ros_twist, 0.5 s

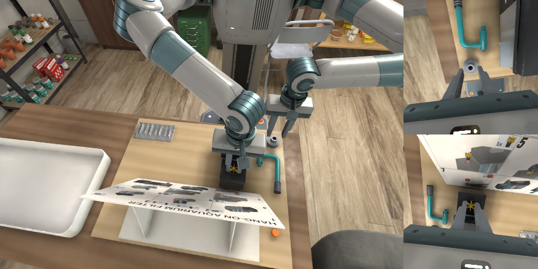R 682 -8 108, 0 0 -100, -2 -100 0, 22. L 511 134 77, 0 0 -100, 1 -100 0, 40. Base. Camera 968 -35 696, -55 -13 -82, -16 99 -5

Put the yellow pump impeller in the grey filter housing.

right_twist: {linear: {x: -0.001, y: -0.001, z: -0.002}, angular: {x: 0.00, y: 0.00, z: 0.00}}
right_gripper: {position: 0.032}
left_twist: {linear: {x: 0.003, y: 0.001, z: -0.027}, angular: {x: 0.00, y: 0.00, z: 0.00}}
left_gripper: {position: 0.040}
cmd_vel: {linear: {x: 0.000, y: 0.000}, angular: {z: 0.000}}
